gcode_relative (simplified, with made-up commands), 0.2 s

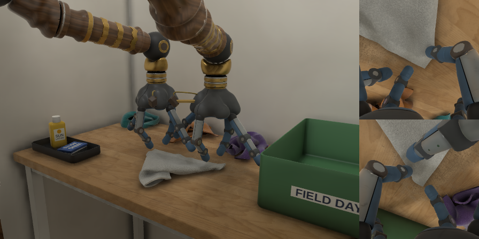R 532 -157 48, 0 0 -100, 97 -26 0, 39, tips 0 -30 179, 146 0 157, 0 29 178, -146 0 158. L 534 31 49, 0 0 -100, -97 26 0, 40, tips 0 29 179, 144 0 160, 0 -30 179, -144 0 159. Base. Camera -181 -481 339, 83 50 -25, 52 -86 0

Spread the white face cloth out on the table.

T1 G91 G1 X-0.1 Y0.5 Z0.0 A0.0 B0.0 C0.0 S40.2
T2 G91 G1 X0.0 Y1.2 Z0.2 A0.0 B0.0 C0.0 S39.6
